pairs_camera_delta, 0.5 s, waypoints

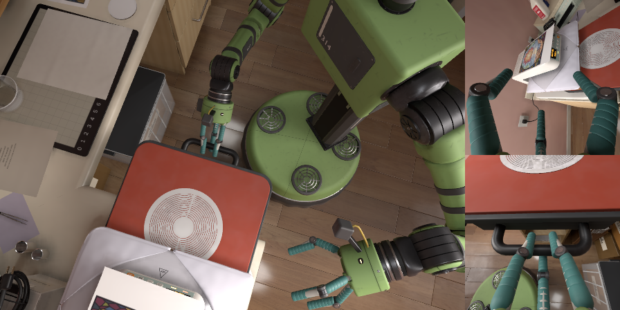R -64 -15 986, -19 91 36, -92 -4 -39, 27. L 111 226 606, -90 34 27, -14 -81 57, 102. Camera 1015, 0 -24 -97

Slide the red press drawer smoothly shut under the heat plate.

R: position x=-9 y=+30 z=-6 rotation rx=+0.1 ry=+0.2 rz=+0.0 grip=-27 | L: position x=+0 y=+0 z=+0
